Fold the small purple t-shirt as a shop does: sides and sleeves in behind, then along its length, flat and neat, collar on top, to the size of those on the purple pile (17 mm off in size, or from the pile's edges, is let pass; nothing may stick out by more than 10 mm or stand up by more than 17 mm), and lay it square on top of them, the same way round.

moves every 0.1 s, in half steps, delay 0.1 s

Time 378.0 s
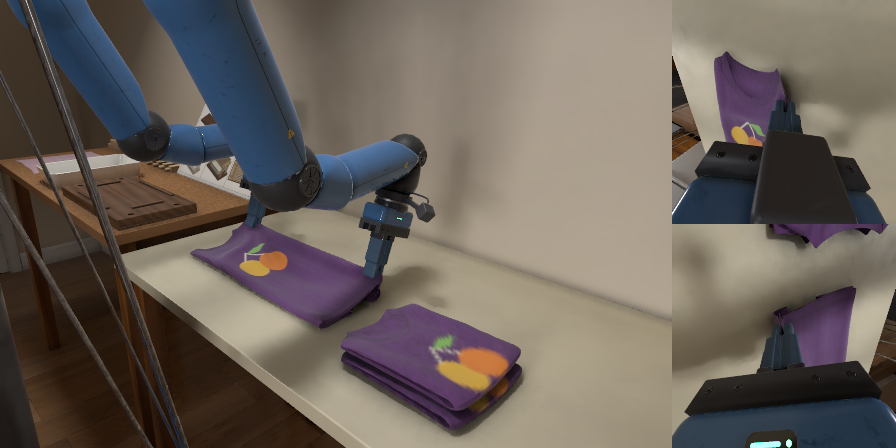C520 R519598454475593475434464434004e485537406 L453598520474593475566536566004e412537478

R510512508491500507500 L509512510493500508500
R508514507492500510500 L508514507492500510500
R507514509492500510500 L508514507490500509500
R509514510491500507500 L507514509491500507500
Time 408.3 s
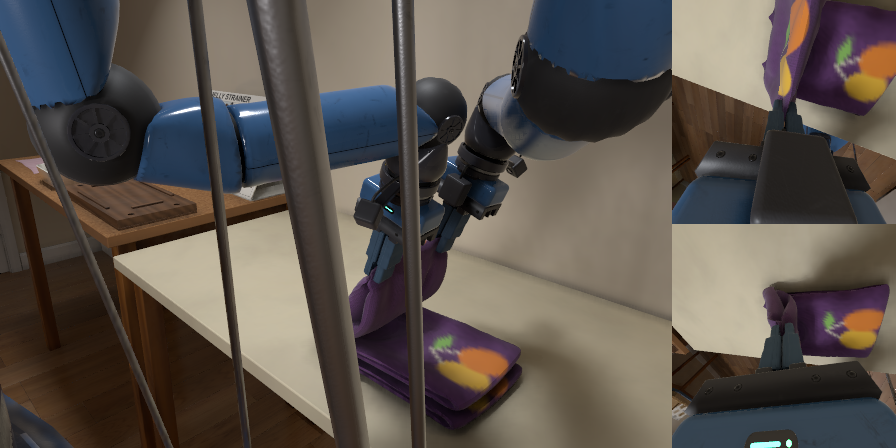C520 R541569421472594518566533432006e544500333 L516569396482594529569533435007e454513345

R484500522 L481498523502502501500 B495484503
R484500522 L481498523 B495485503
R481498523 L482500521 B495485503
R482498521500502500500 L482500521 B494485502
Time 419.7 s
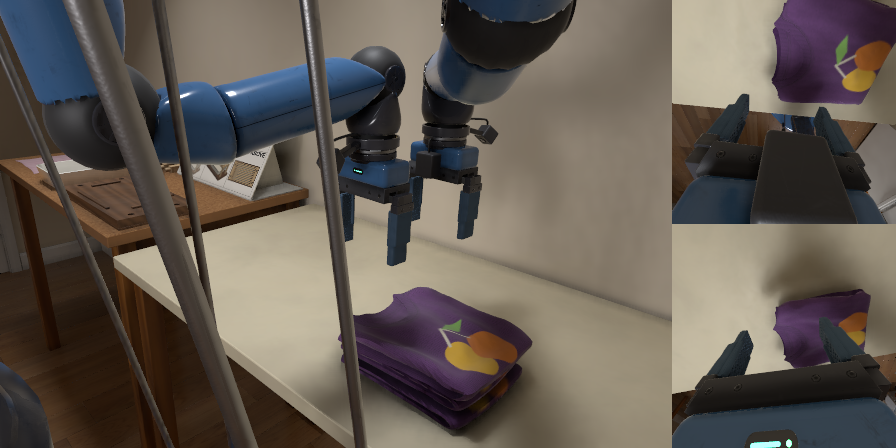C520 R542565430500600500565500424094e534489353 L513565406501600500565499424094e449512359

B502507497
hold
hold
hold
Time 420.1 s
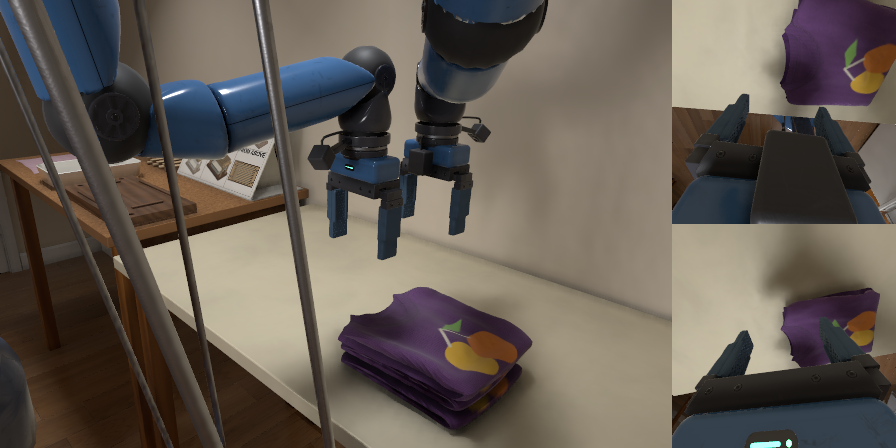C520 R540565434500600500563500423094e531489356 L511565410500600500564500423094e446512363

hold
hold
hold
hold
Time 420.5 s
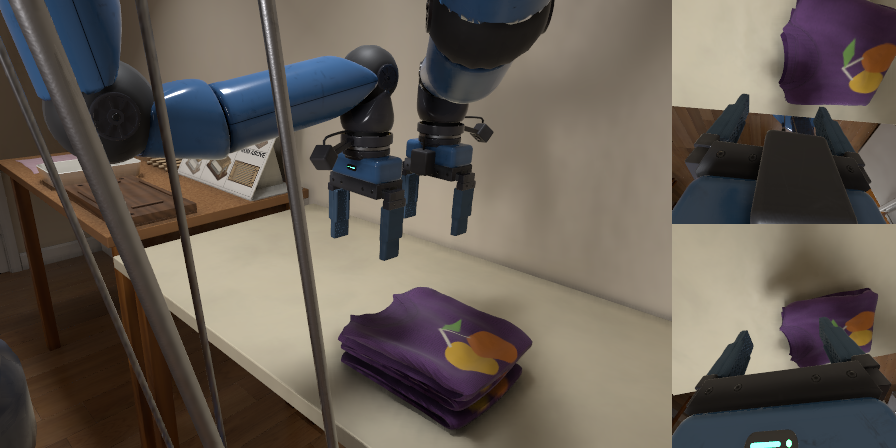C520 R540564434500600500563500423094e531489356 L511565410500600500564500423094e446512363

hold
R507500498500498500492 L496500486500498500492
R511502500500496500500 L490502473500496500500
R512504502500496500500 L487504466500496500500
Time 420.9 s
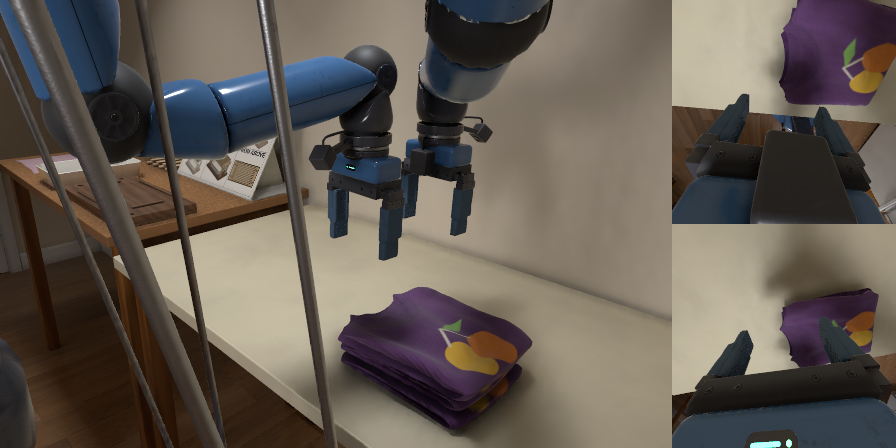C520 R541565434500600500564500423094e531489356 L511565409500600500564500423094e446512363

R512504502500496500500 L483504462500496500500
R516504502500494500492 L482504460500494500492
R519504500500494500500 L482504455500494500500
R517504500500494500492 L484504456500494500492
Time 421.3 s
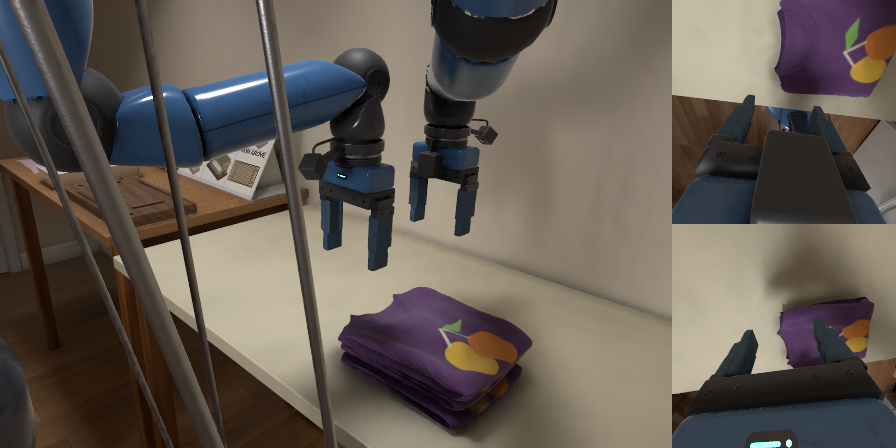C520 R543566434500600500566500425079e533488357 L508565402500600500566500425079e440513358

R516504502502494501500 L485506459500494500500
R515504501500494500492 L487504464500496500492
R510502501500496500500 L488502473
R506500502500498500492 L493502485498498499492
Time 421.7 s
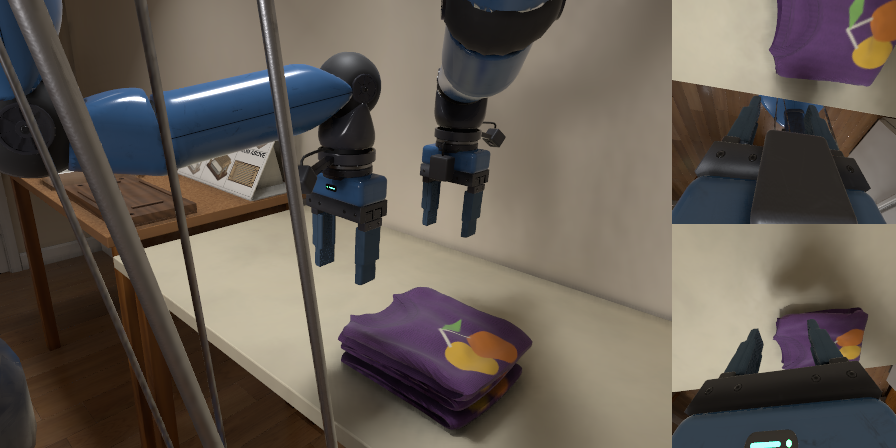C520 R547567434500600500570500429062e535486359 L504567392500600501570501429062e433514354

R502500501500500500500
R500500500500500500492 L500500500499500502492
hold
R500500500500500500492 L500500500500500500492
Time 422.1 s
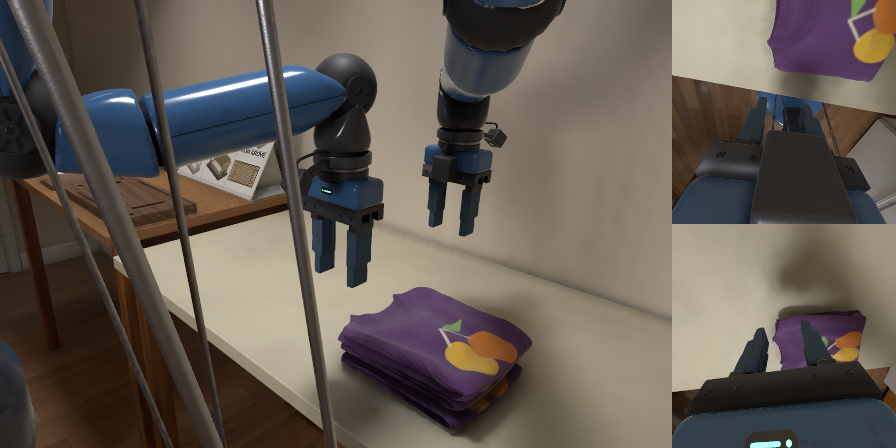C520 R548567435500600500571500429046e535486359 L503567390500600500571500429046e432514353

R500498500
R500498500500500500492 L500500500500500500492
hold
R500502500
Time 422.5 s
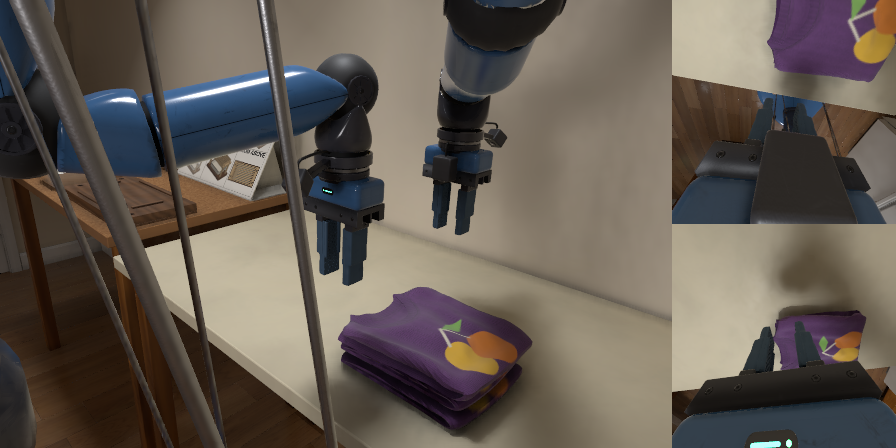C520 R548567435500600500571500429030e535486359 L503567390500600500571500429030e432514353

R500510500e499514497 L500508500e498510499
R500522500e499530496 L500522500e498524499
R499536497e499542497 L500536500e498538499
R500546500e500542500 L500546500e498542499
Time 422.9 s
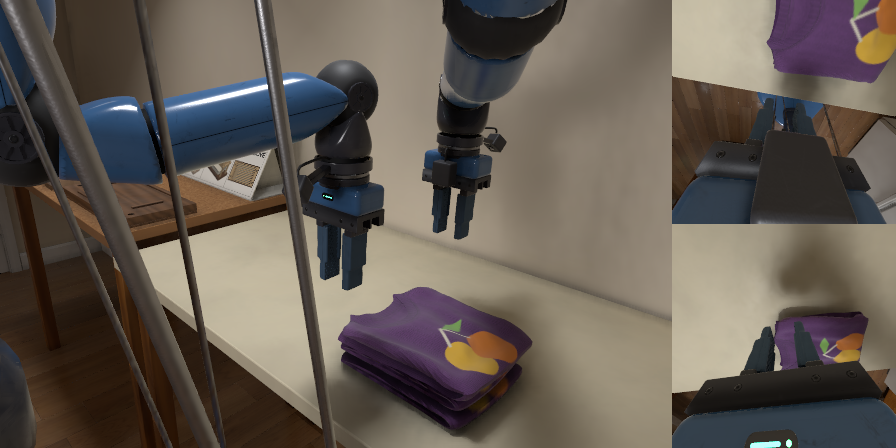C520 R548569435500600500571500429030e535488359 L503569390500600500570500429030e432516353

R500556500e501538504 L500556500e498542499
R499548502e499538502 L500550500e498540499
R500542500e500542500 L500542500e498540499
R500538500e499544497 L501538498e498540499
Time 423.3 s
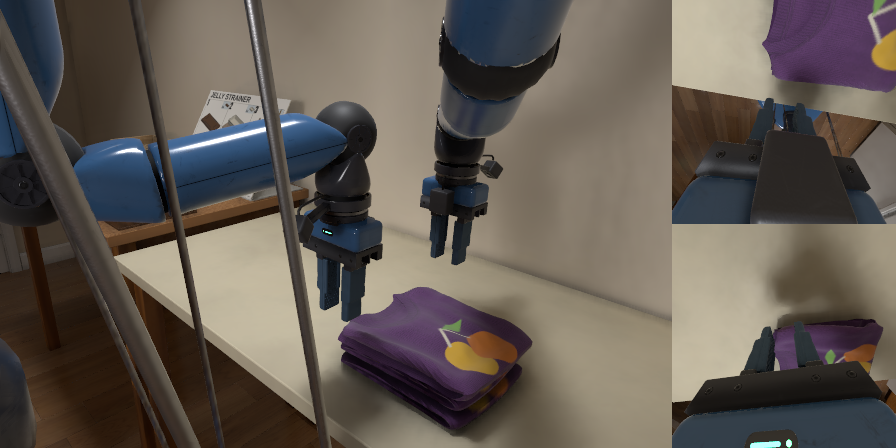C520 R548580434499600500571500429030e535497360 L503580390500600500570500429030e432526353

R500540500e499544497 L499538497e498542499
R500542500e499544497 L500542500e500542500
R500542500e499544497 L500542500e500542500
R500540500e499544497 L500540500e500542500
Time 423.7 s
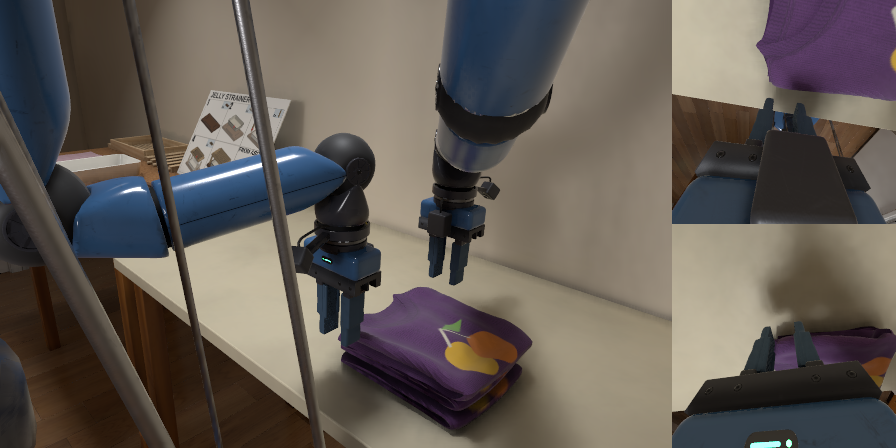C520 R548590435500600500571500429030e535507360 L503590390500600500570500429030e432536353

R500532500e498548495 L500532500e500542500
R500516500e498536493 L500516500e500528500
hold
R500500500
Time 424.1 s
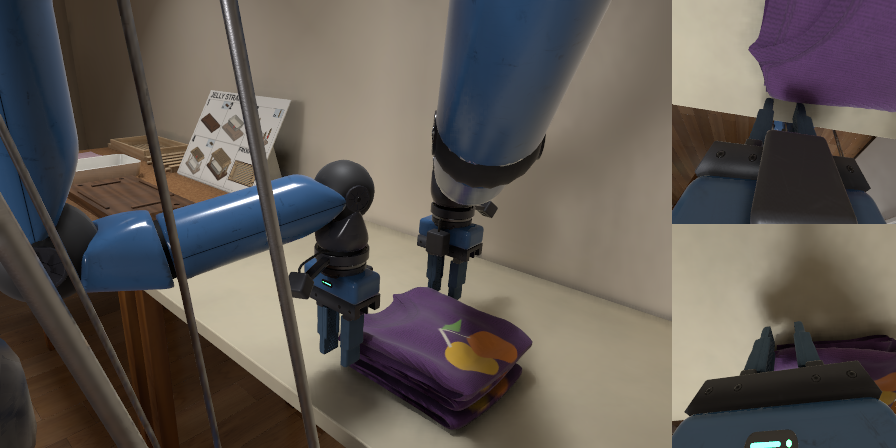C520 R548597435500600500571500429030e535517359 L503597390500600500570500429030e432544353

hold
hold
hold
R497502497501500498500 L504504501
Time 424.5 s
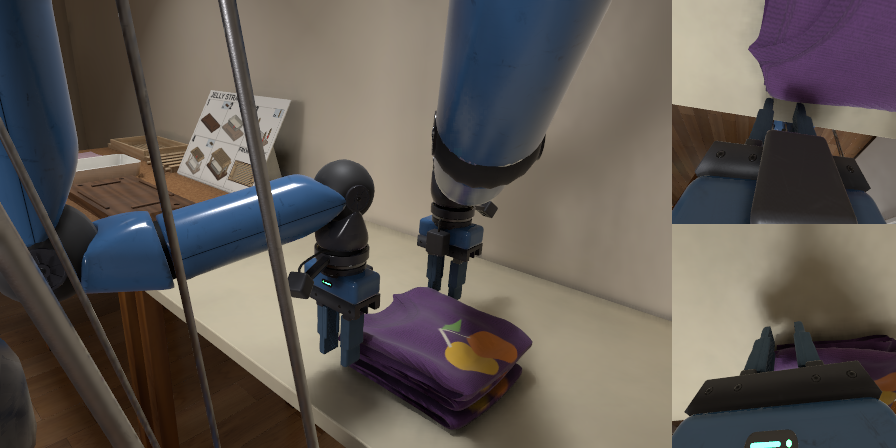C520 R548597435500600500571500429030e535516359 L503597390500600500570500429030e432544353

R494502492 L506506502
R491504488 L507504505
R491504490 L506502506
R492502493 L504502506
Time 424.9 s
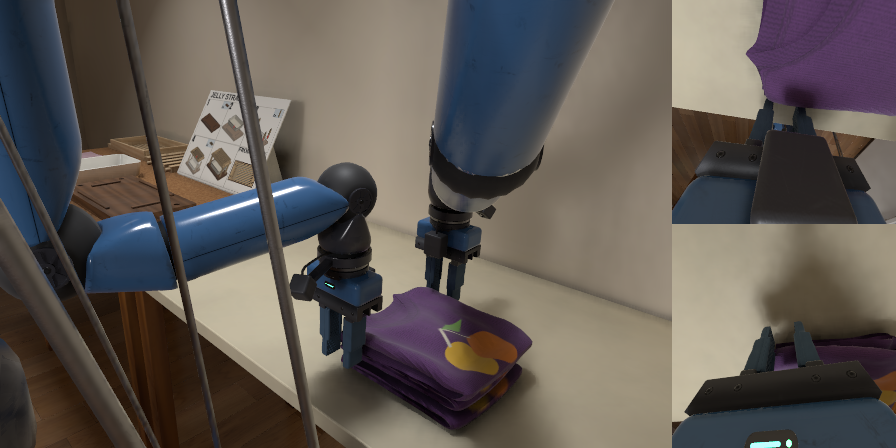C520 R547597434500600500571500429030e534518357 L504598390500600500570500429030e433544354

R493500491500502500500 L503500503
R493500491 L503500503
R490500492 L503500503
R491500490 L503500503
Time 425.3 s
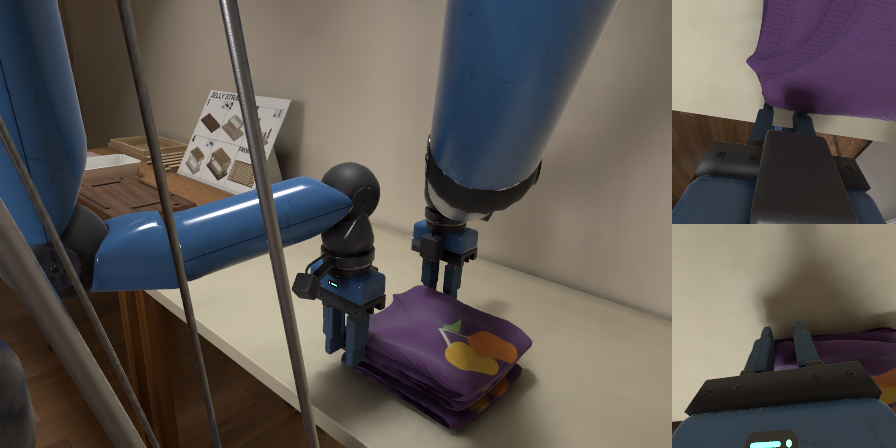C520 R545598432500600500570500429030e533521354 L505598392500600500570500429030e435544355

R491500490 L505500504
R492500493
R492500493 L503500503
R491502490 L505500504
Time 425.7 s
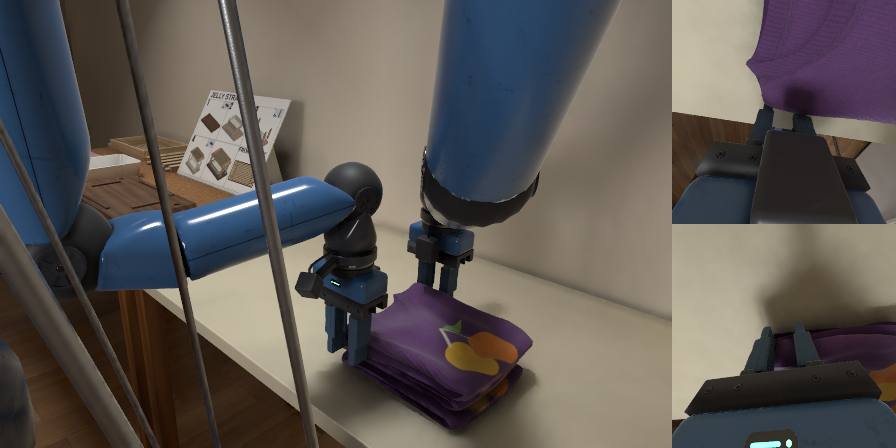C520 R544598430500600500570500429030e532523352 L506598392500600500571500429030e435544355

R489502488 L505500504501500498500
hold
R493504491
hold
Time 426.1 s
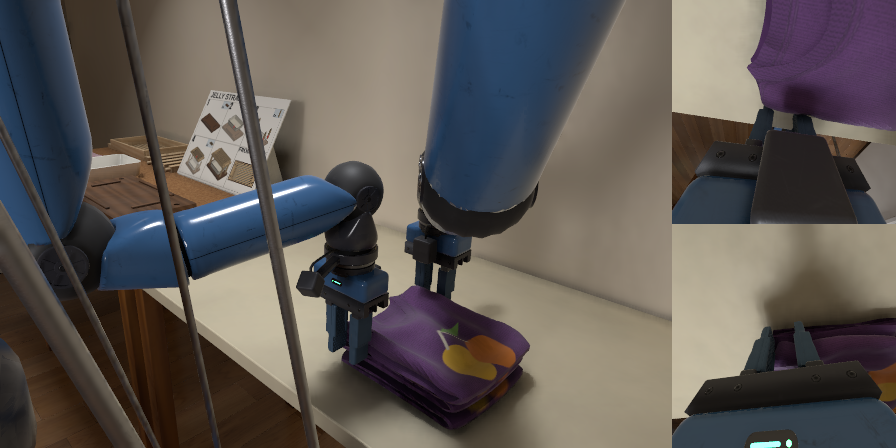C520 R542598428501600501570500429030e531525350 L506598392500600500571500429030e436544355

hold
hold
hold
hold
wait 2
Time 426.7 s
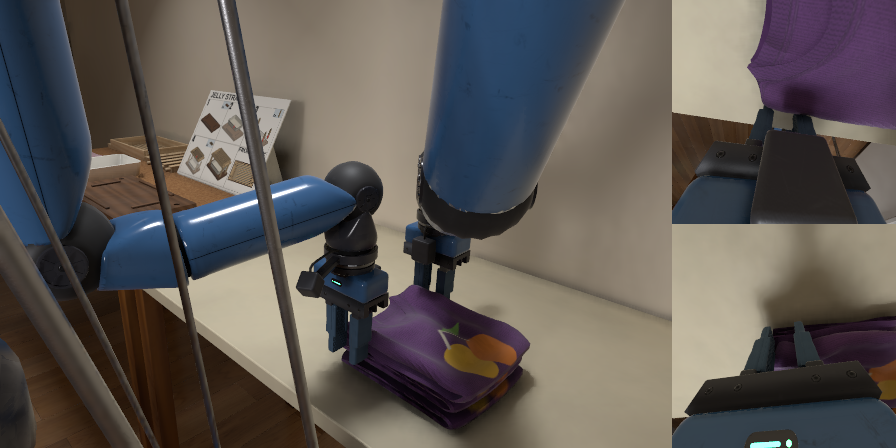C520 R542598428501600501570500429030e531525350 L506598392500600500571500429030e436544355

hold
hold
hold
hold
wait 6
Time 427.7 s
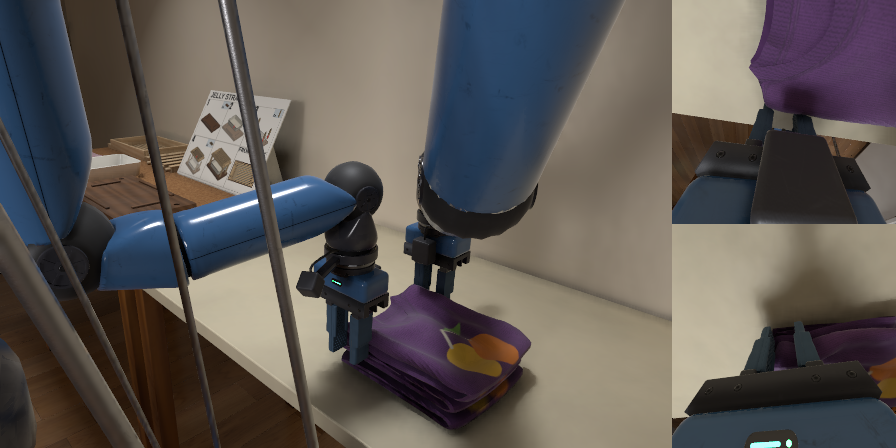C520 R542598428500600500570500429030e531525350 L506598393500600500571500429030e436544355

hold
hold
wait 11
R504500506 L499500497
R509498510 L495498496
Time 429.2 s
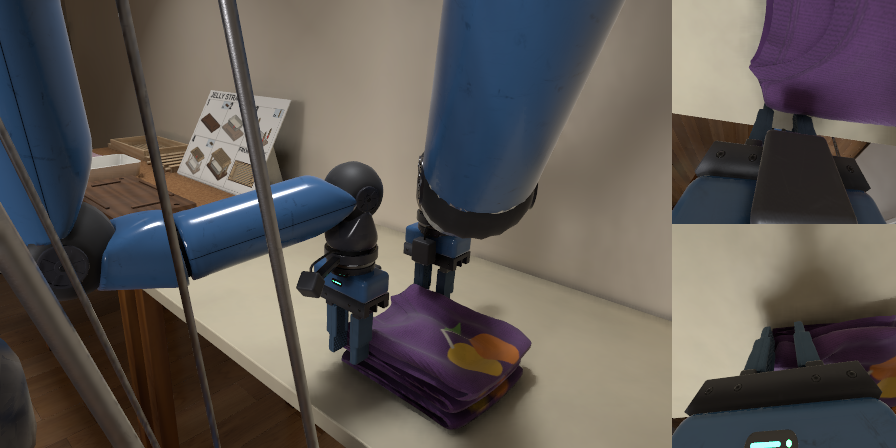C520 R542598428500600500570500429030e531525350 L506598393500600500571500429030e436544355

R513496511 L494498494
R512496513 L494498494
R511496512 L492496493
R509496510 L492496493
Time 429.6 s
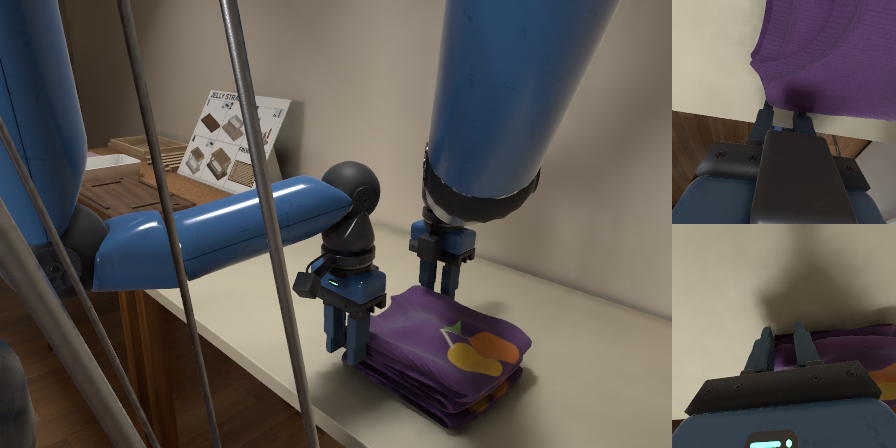C520 R545597431500600500570500429030e532522353 L505598391500600500571500429030e435544355

R511494510 L494496494
R511494510 L496494494
R511494510 L496494494
R509494510 L495494496
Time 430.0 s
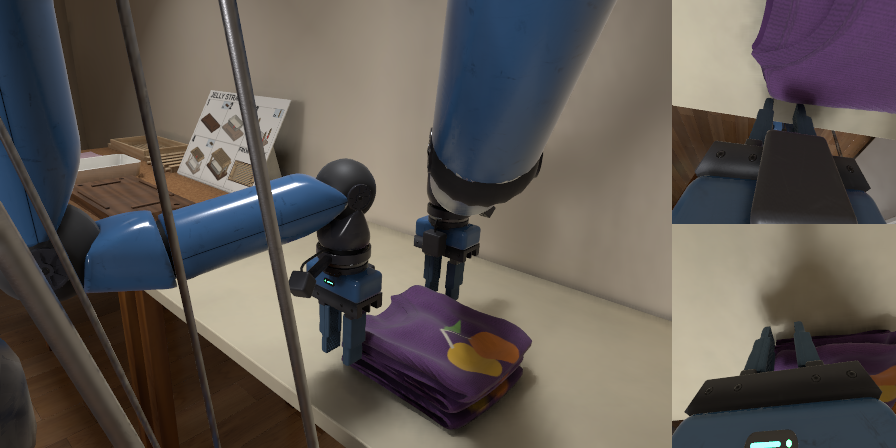C520 R547597433500600500570500429030e534519356 L504597390500600500571500429030e433544354

R506496506 L497496497
hold
hold
hold
R498496499 L500496500
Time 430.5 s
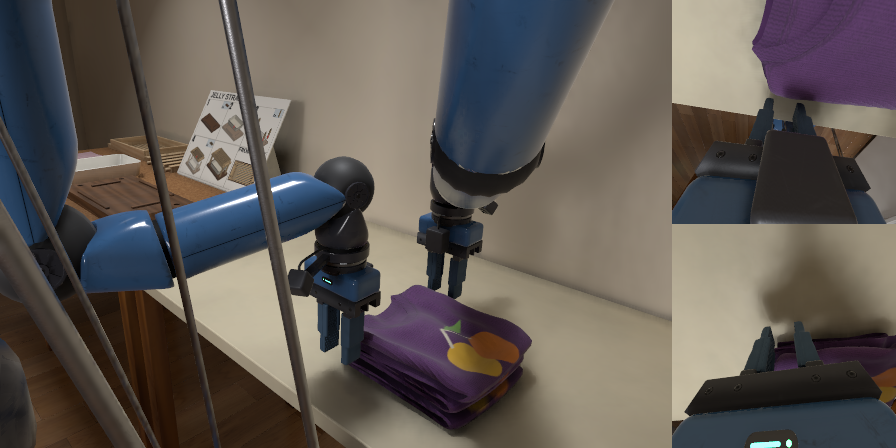C520 R548596434500600500570500429030e535518358 L503596389500600500571500429030e432544353

R500484500e501486498 L500484500e500484500
R500468500e500468500 L500468500e500466500
R500454500e501460498 L498456499e500458500
R499450497e499464496 L498450499e500460500
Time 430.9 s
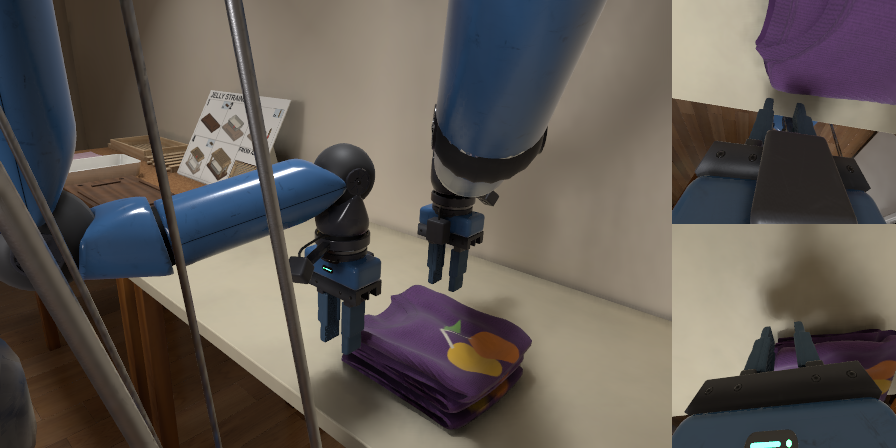C520 R548591434500600500570500429030e535514357 L503591390500600500571500429030e432541353

R499454497e499464497 L500454500e502460501
R500458500e500460500 L500458500e502460501
R500462500e500460500 L500462500e500460500
R500462500e500460500 L500462500e500460500
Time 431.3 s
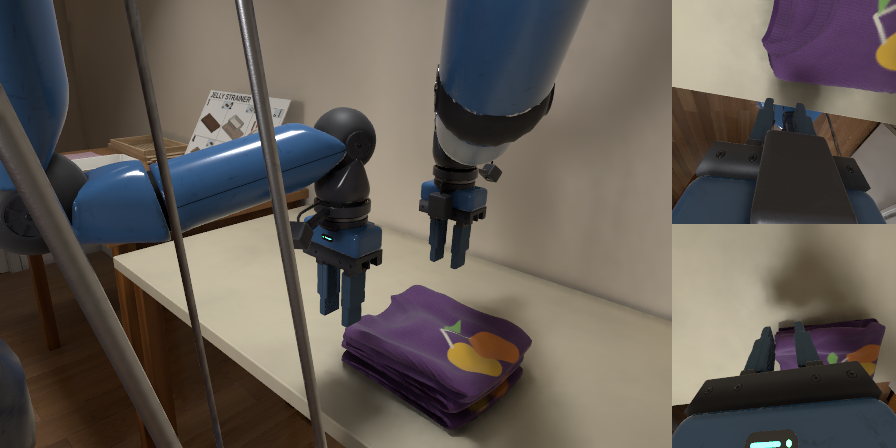C520 R548581434500600500570500429030e534506357 L503582389500600500571500429030e432532353

R500464500e500460500 L500464500e500460500
R500470500e501458503 L501470498e500460500
R500484500e501470503 Le500472500
R500496500
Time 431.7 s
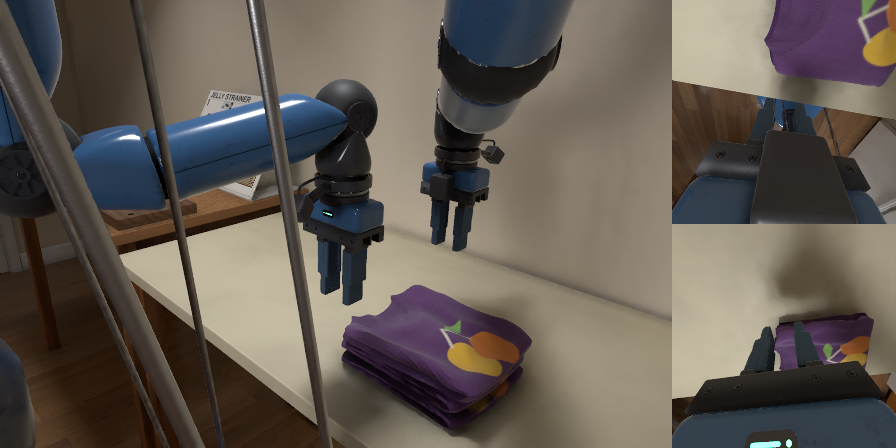C520 R548573434500600500570500429030e535497357 L503573389500600500571500429030e432523353

hold
hold
hold
R505494487500500500540 L512494496500500500540
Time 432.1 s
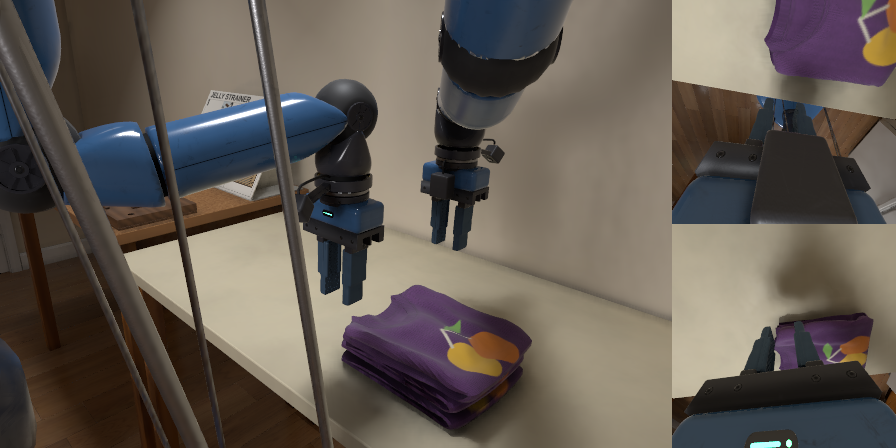C520 R548573434500600500570500429030e535495358 L503574389500600500571500429030e432522353

R510492472500500500540 L525490490500500500540
R513492462500498500540 L535488485500500500540
R513490458500498500540 L539488484498498499540
R513490456500500500540 L541488485498500499540
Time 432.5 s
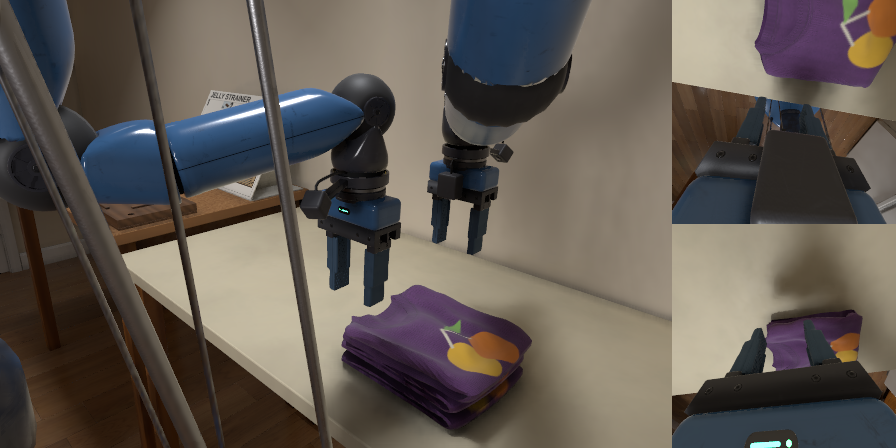C520 R550572428500600501571500429061e535501351 L509572387500600500571500429057e436522355

R515490457 L541488485500500500530
R513490462 L537490485
R511494470 L527490488
R506496483 L515494495
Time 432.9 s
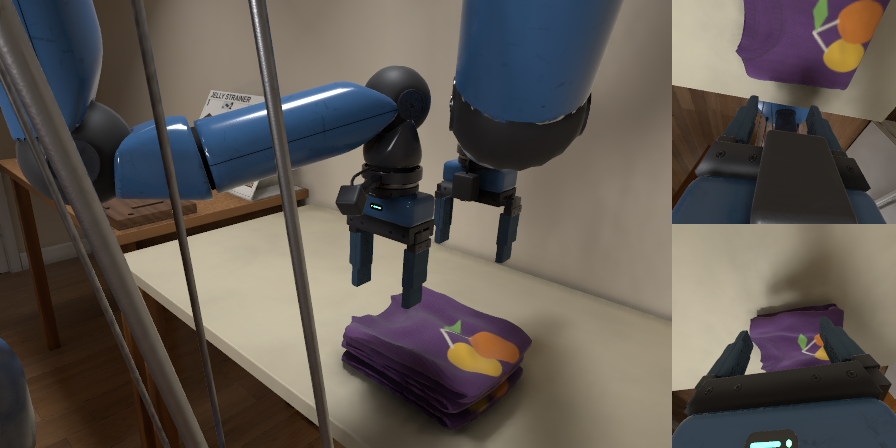C520 R553570420500600501571500429094e535508342 L517570384500600500571500430070e442521357

hold
hold
hold
hold
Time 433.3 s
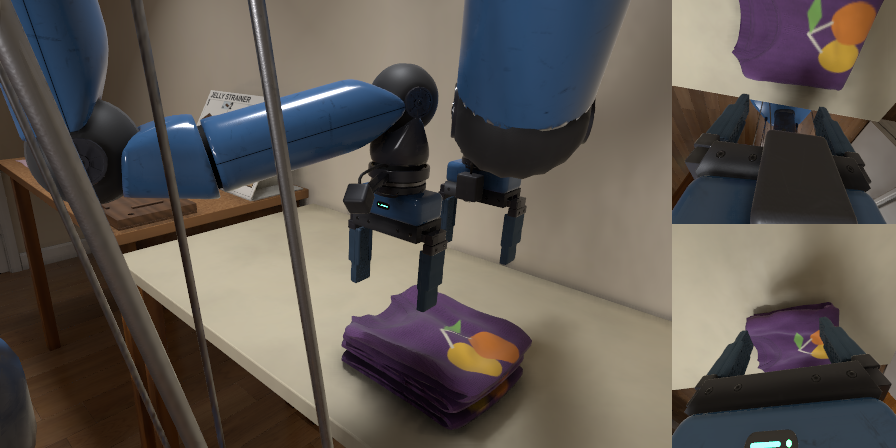C520 R554569418500600500571500429094e535509340 L519569384500600500571500430094e444521358

R500500500499500502500
hold
hold
hold
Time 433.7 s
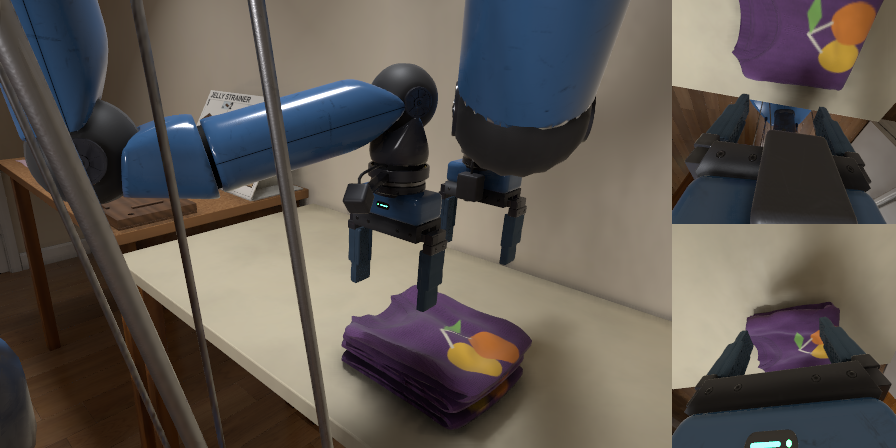C520 R554569418500600500571500429094e535508340 L519569384500600500571500430094e444521358

R503500503500500500492 L496500494500500500492
R506502506 L491502490
R509504510 L488504487
R511502510500500500492 L486504487
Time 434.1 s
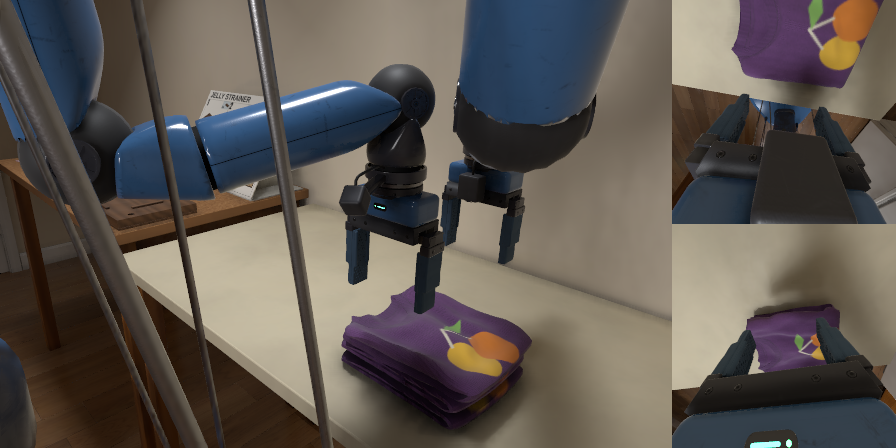C520 R555570419500600500571500429086e535508341 L518570382500600500571500430093e443521357

R509502510 L488504487500500500492
R507502509501500498492 L491502490
L494502494500500500492
R502500501500500500492
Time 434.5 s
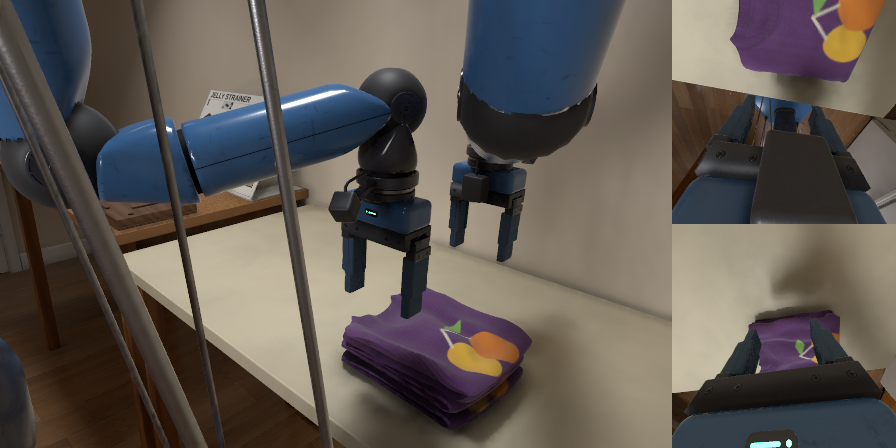C520 R557570421500600500571500429070e536506344 L515570380500600500571500430072e440521356

L500500500500500500492
hold
R500500500 L500500500
R500510500e500510500 L500508500e500510500
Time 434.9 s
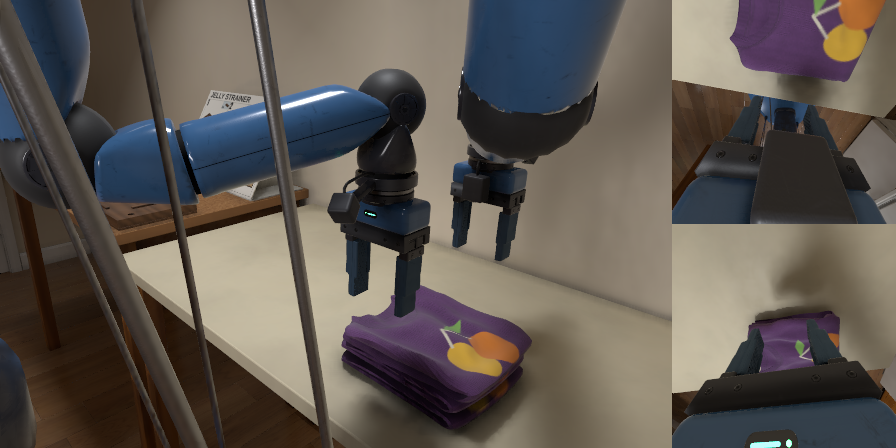C520 R557571421500600500571500429062e537506344 L515571380500600500571500430062e439521356

R500526500e500526500 L498526499e500526500
R500540500500500500503e500538500 L500540500e500538500
R500546500e500542500 L500548500500500500503e500542500
R500548500e500542500 L500548500e500542500
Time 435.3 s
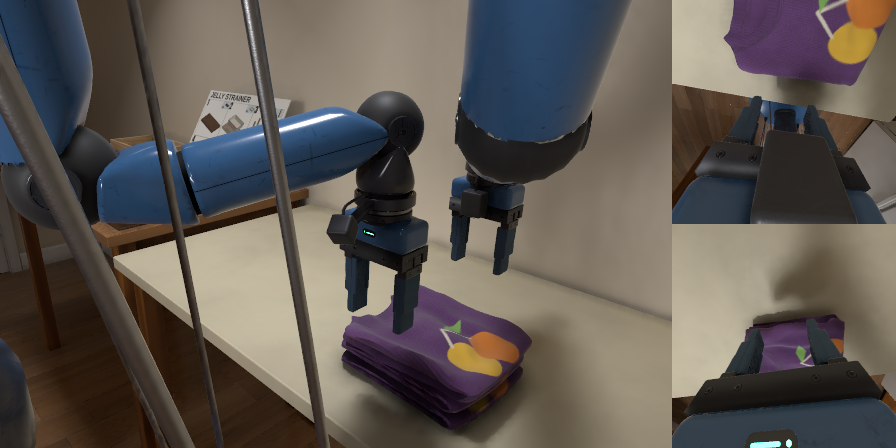C520 R557578421500600500571500429063e537511344 L515577380500600500571500430062e439526356

R500542500500500500495e500542500 L500540500e500540500
R500528500e500540500 L500528500500500500495e502540501
Re500524500 Le502524501
R498500499500500500505
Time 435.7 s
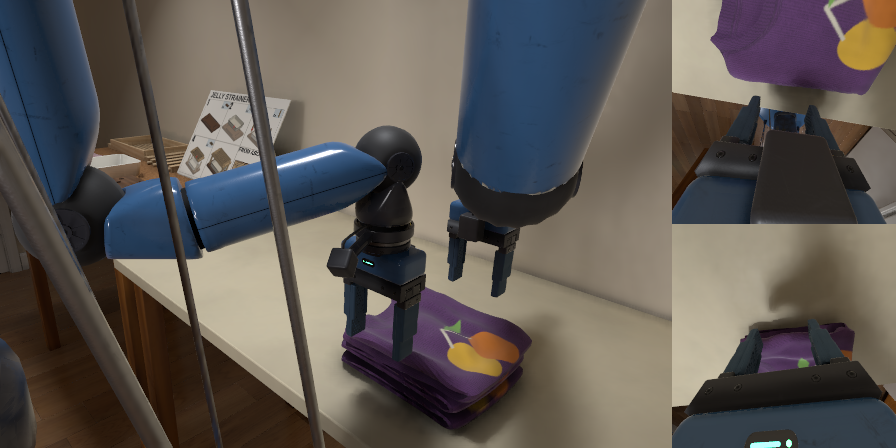C520 R557586421500600500571500429065e537520344 L515586380500600500571500430065e439536356

L501500498500500500505
hold
L500500500
hold
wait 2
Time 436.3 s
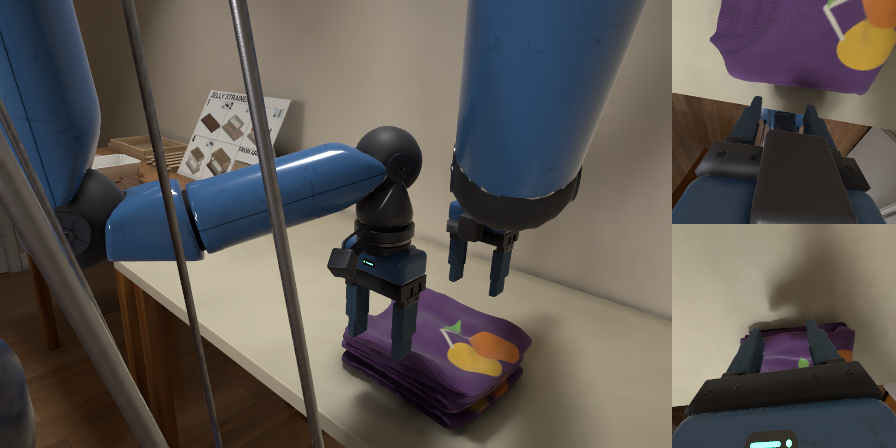C520 R557586421500600500571500429060e537521344 L515585380500600500571500430060e440536356

R500514500 L498514499
R500526500 L498526499500502500500
R500526500 L500526500
R501520498 L502522501
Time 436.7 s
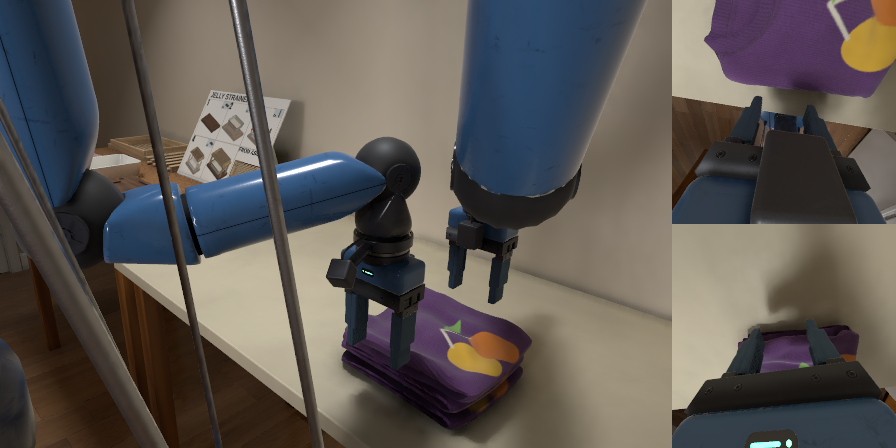C520 R557589421500600500571500429060e537521344 L515589380500600500571500429060e439536356

R499518497 L504518501
R497516497 L504514501
R495512496 L503512503
R494508494 L504510506
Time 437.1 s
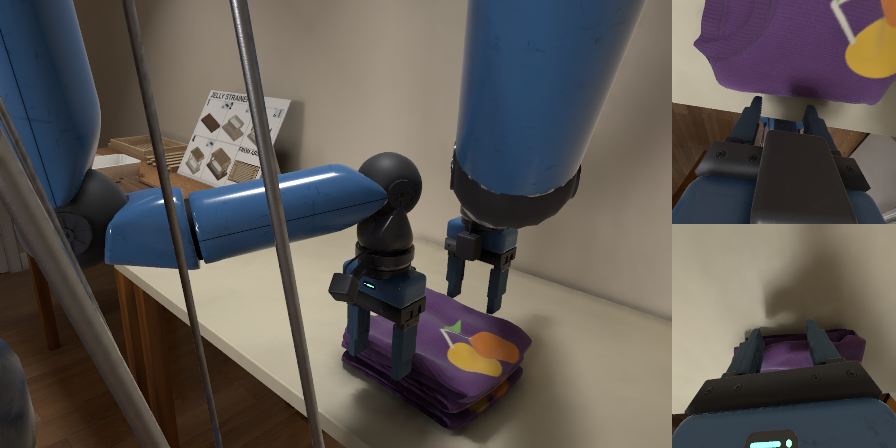C520 R556593420500600500571500429060e537520344 L516593380500600500570500429060e440536356

R494506494 L506508506
R494506494 L506506506
R493506495 L505506504
R493506495 L505506504
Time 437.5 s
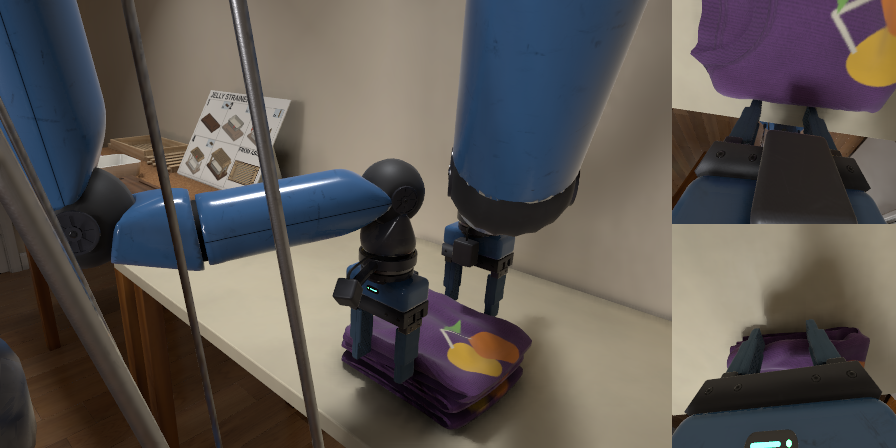C520 R555595419500600500571500429060e536521343 L517595381500600500570500429060e441536357

R494506494 L505504504
R494506494 L504504506
R494504494 L504504506
R494502494 L505504504
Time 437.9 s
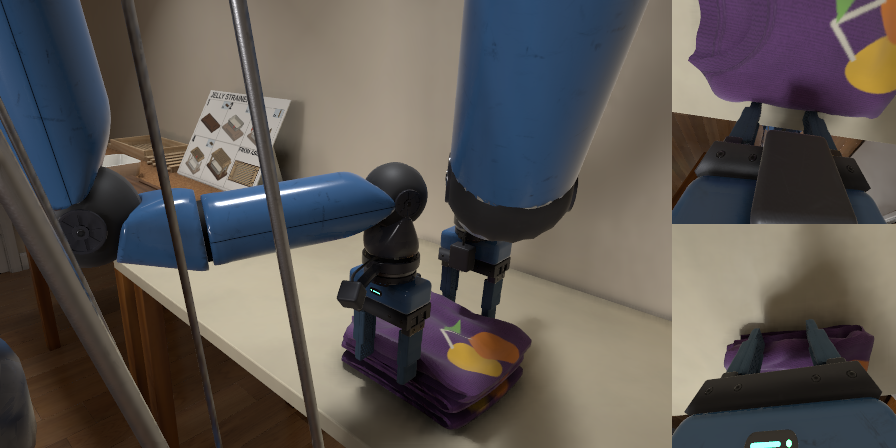C520 R554596418500600500571500429060e535522342 L518596383500600500570500429060e442536357

R494502494 L505502504
R496504494 L503502503
hold
R499502497
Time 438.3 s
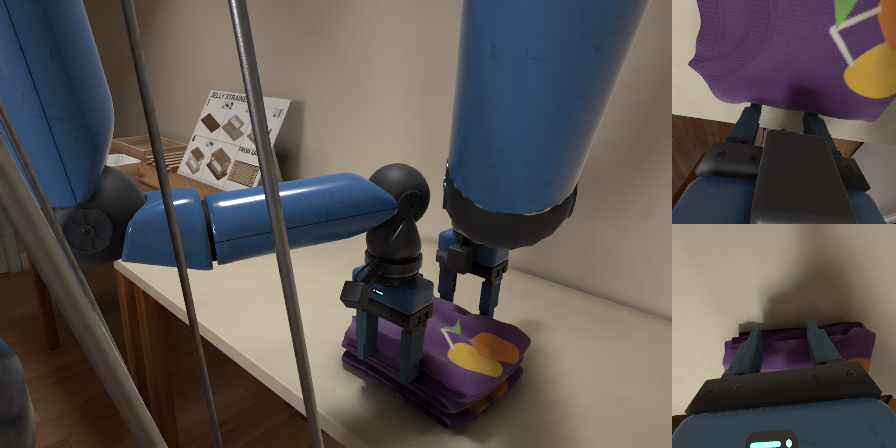C520 R553596417500600500571500429060e535523340 L519596383500600500571500429060e443536357

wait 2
R502502501 L498500499
R503500503 L497500497
R506498506 L494498494
R510494508 L491494490
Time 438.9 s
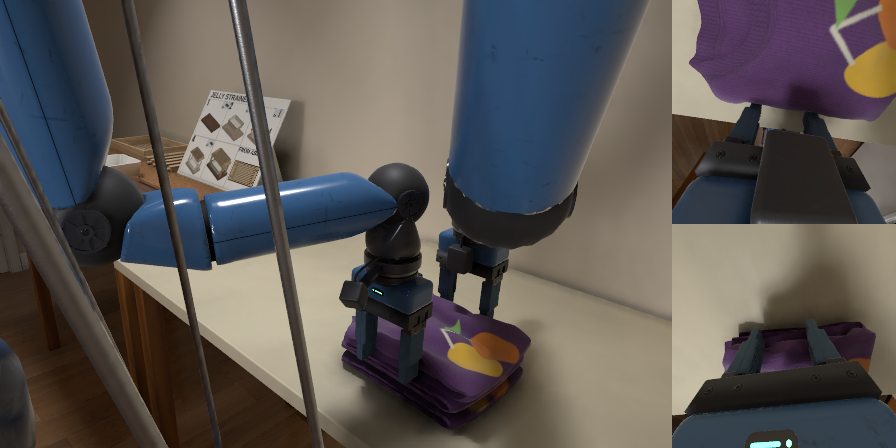C520 R553596417500600500571500429060e535523341 L519596383500600500571500429060e443536357

R513492511 L489492488
R512490513 L488490487
R511488512 L489490490
R509486510 L492488493
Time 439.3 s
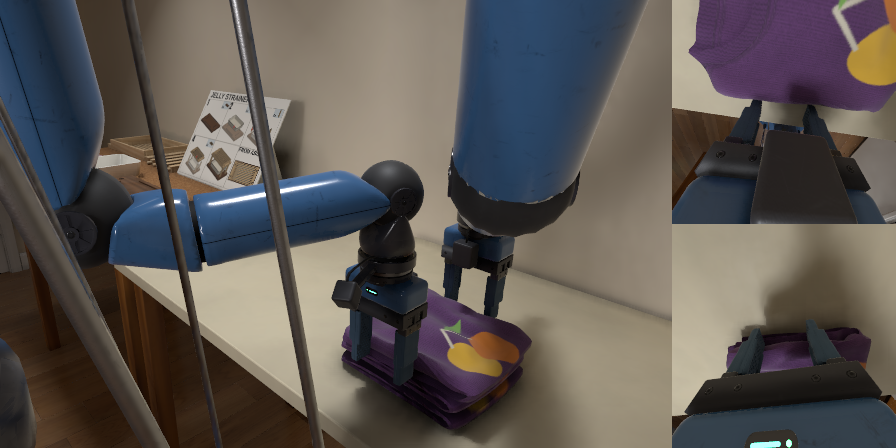C520 R555595419500600500571500429060e536521343 L516595381500600500570500429060e440536356

R505482504 L495482496
R500478500 L499478497
R498476499 L502476501
R499474497 L503474503
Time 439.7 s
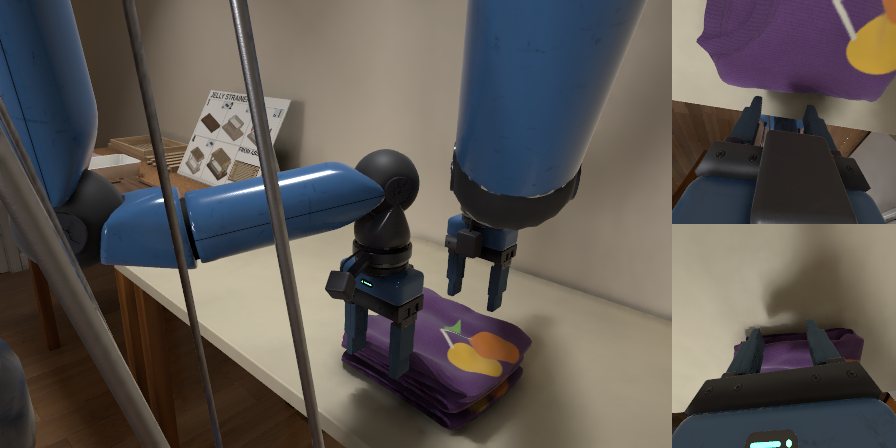C520 R557591421500600500571500429060e537521344 L515591380500600500570500429060e439536356

R496478494 L506478506
R492482493 L511482510
R489486490 L516486514
R488488487 L517488517
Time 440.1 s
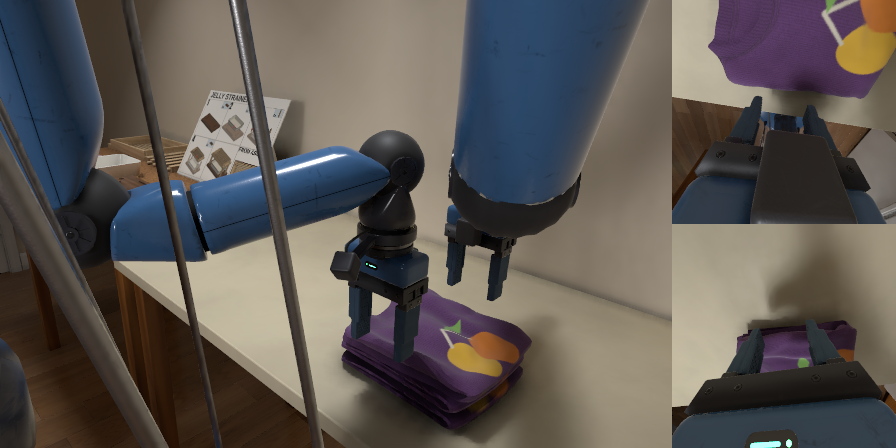C520 R556586420500600500571500429060e536522342 L517586381500600500570500429060e441536357

R491492490 L511492512
hold
hold
hold
